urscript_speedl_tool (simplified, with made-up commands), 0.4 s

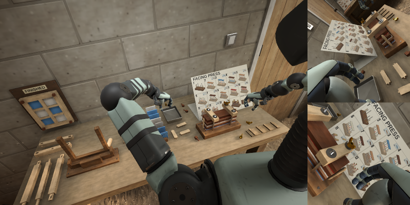R 477 611 673, 0 100 1, -39 -1 92, 27, tips 13 19 104, 20 59 105, 5 59 105, -8 34 55. L 3 559 674, 0 100 1, -82 0 -57, 41, tips 13 -12 105, 20 -66 105, 5 -66 105, -8 -34 55. Base. Camera 779, -7 61 79, 99 12 0

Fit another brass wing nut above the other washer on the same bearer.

right: speedl(in_tool([0.019, -0.102, 0.110, 0.01, 0.01, -0.90]), a=5)
right: rq_move(169)
right: set_thumb([0.000, 0.000, 0.000])
right: set_index([0.000, 0.000, 0.000])
right: set_middle([0.000, 0.000, 0.000])
right: set_ring([0.000, 0.000, 0.000])
left: speedl(in_tool([0.001, -0.001, 0.000, 0.00, 0.00, 0.00]), a=5)
left: rq_move(124)
left: set_thumb([0.000, 0.000, 0.000])
left: set_index([0.000, 0.000, 0.000])
left: set_middle([0.000, 0.000, 0.000])
left: set_ring([0.000, 0.000, 0.000])
set_base([0.000, 0.000, 0.000])
